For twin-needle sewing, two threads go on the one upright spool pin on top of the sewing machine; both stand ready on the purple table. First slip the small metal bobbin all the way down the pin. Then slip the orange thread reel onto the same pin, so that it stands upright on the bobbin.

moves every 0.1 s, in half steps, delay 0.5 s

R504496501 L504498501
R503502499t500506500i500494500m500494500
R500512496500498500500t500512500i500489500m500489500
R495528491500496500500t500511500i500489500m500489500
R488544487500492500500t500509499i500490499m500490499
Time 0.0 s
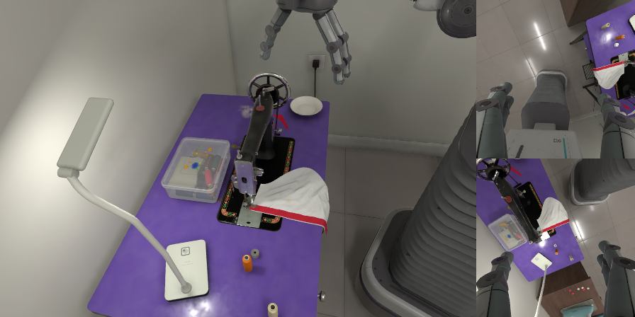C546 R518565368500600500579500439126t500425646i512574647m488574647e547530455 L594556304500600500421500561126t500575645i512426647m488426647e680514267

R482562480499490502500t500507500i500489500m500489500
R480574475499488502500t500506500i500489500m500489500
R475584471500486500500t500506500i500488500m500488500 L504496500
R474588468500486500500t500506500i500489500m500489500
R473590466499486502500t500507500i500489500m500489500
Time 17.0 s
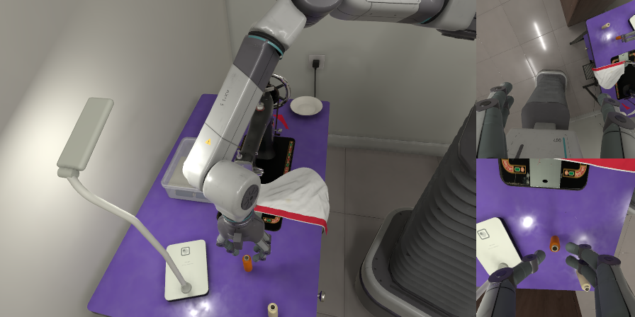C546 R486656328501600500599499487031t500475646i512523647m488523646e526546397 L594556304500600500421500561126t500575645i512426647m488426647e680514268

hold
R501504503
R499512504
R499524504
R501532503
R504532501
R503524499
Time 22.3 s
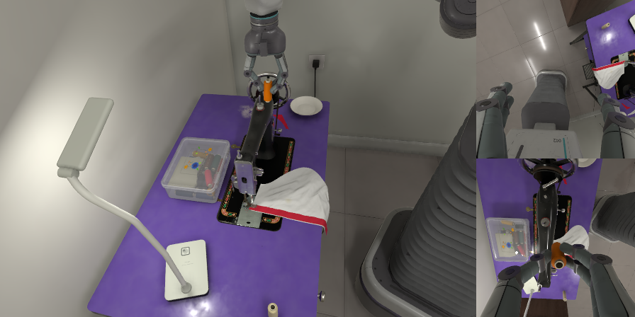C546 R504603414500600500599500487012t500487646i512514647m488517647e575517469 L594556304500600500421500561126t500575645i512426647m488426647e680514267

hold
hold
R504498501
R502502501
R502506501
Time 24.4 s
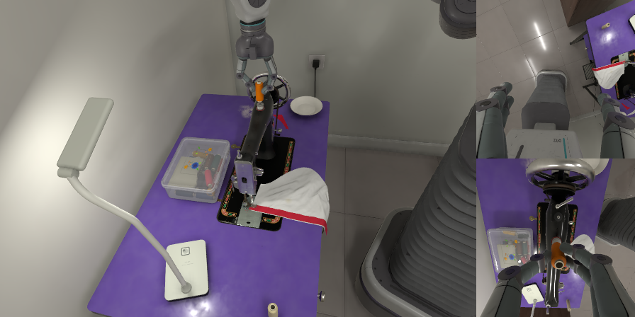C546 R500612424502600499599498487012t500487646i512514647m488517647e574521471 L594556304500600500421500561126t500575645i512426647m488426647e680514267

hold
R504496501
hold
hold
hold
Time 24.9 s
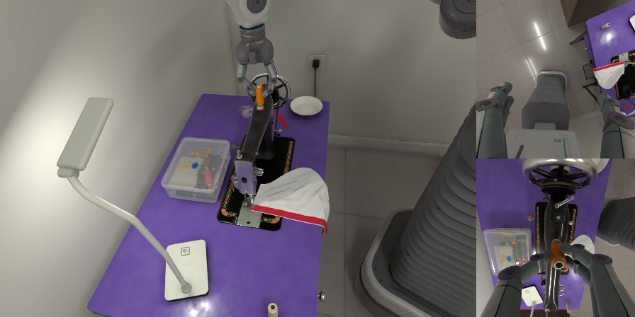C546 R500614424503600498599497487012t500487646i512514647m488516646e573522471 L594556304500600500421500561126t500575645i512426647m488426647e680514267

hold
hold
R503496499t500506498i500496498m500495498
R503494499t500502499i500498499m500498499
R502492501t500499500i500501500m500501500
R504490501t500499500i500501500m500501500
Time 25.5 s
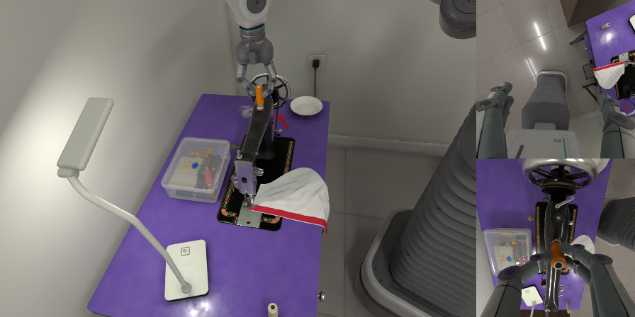C546 R500614424503600498599497487012t500486646i512514646m488516646e573522471 L594557304500600500421500561126t500575645i512426647m488426647e680514267

R504486500t500498500i500502500m500502500
R504478500t500498500i500502500m500502500
R504462500t500493500i500506500m500506500
R504446500t500488499i500511500m500511500
R511430500t500484499i500515500m500515500
R519422497i500512500e522496509
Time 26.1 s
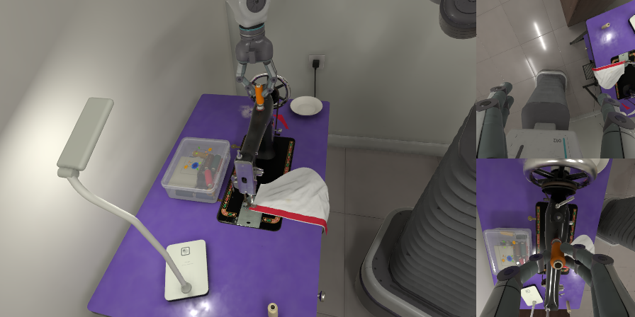C546 R500614424503600498599497487014t500485646i512515646m488517646e573521471 L594557304500600500421500561126t500575645i512426647m488426647e680514267

R531428493i500508500m500506500e523518524
R540444492t500497500m500501500e521532530
R542462493e515534527
R540474492e511530521
R531484493e505524515
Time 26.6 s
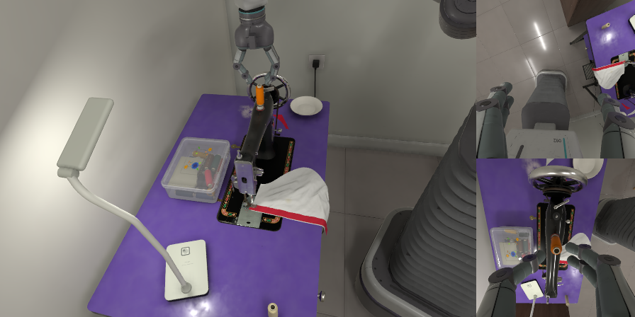C546 R500603423503600498599497487036t500473645i512525647m488528647e577518471 L594556304500600500421500561126t500575645i512426647m488426647e680514267

R521492495e500520511
R512494498e496512505
hold
hold
hold
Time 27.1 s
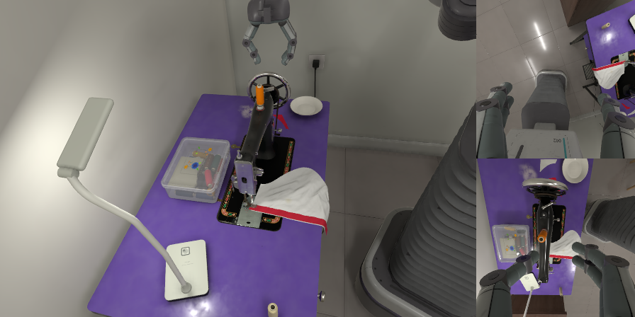C546 R510589421503600498599497487050t500466645i512533647m488533647e584525478 L594556304500600500421500561126t500575645i512426647m488426647e680514267

hold
hold
hold
hold
hold
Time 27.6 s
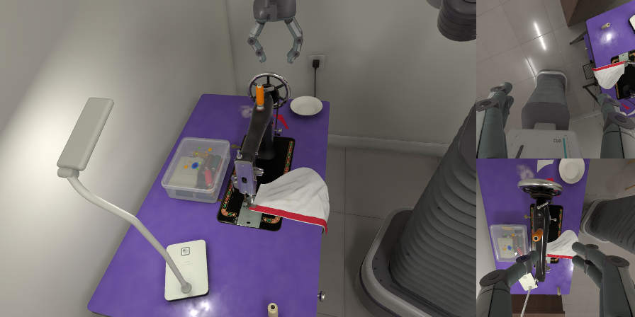C546 R512589421503600498599497487050t500466645i512533647m488533647e584527480 L594557304500600500421500561126t500575645i512426647m488426647e680514267

hold
hold
hold
hold
hold
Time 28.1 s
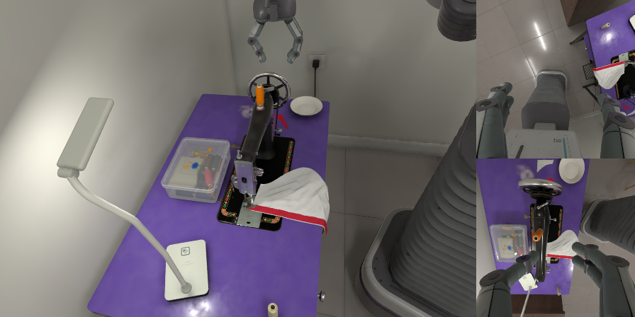C546 R512589421503600498599497487050t500466645i512533647m488533647e584527480 L594556304500600500421500561126t500575645i512426647m488426647e680514267

done
